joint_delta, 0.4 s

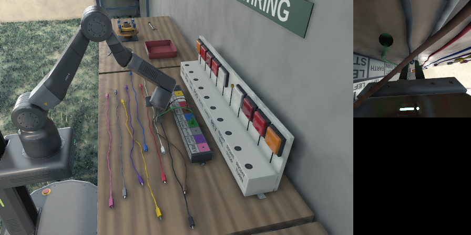R joints -1 50 80 63 67 56, 567 162 798, 1 82 -57, -100 1 0, 14. Torso joints 343. Base. Camera 407 -982 1520, 19 79 -58, 97 -23 0

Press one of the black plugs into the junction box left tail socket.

R486464509467485541487 B500500500
